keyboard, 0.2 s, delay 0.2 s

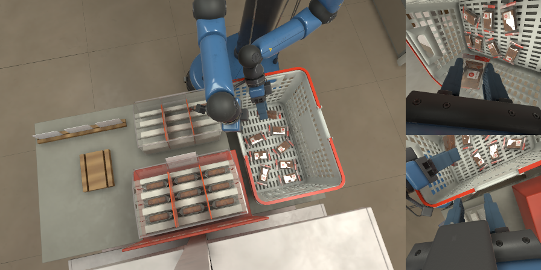R 113 860 286, 30 94 15, -2 17 -99, 36. L 224 980 355, 32 71 -63, 20 60 78, 35. Base. Camera 1210, 0 96 27, 100 0 0

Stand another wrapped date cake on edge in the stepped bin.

R> d26 r1 w3 i4 l1 L> a14 r18 s6 k4 e4 l3 x1
